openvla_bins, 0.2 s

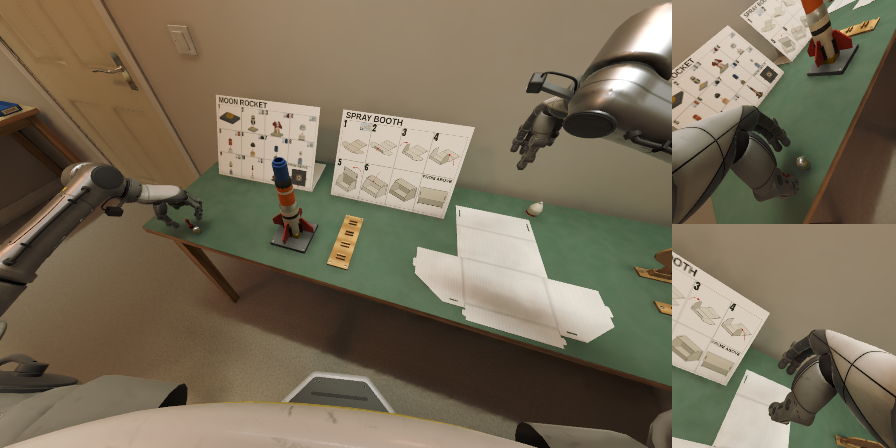R 414 -155 501, 1 65 76, 46 -67 58, 52, tips 13 16 134, 26 85 136, 7 85 135, -11 43 71. L -472 -14 708, 1 65 76, -74 51 -44, 48, tips 13 -18 134, 25 -82 135, 7 -83 135, -11 -44 71. Base. Camera 592, 0 -65 -76

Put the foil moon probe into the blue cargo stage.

128 128 128 128 128 128 130 128 128 128 128 128 128 128 128 128 128 128 128 132 131 130 128 128 128 113 128 127 128 128 130 128 128 129 128 128 128 128 128 128 128
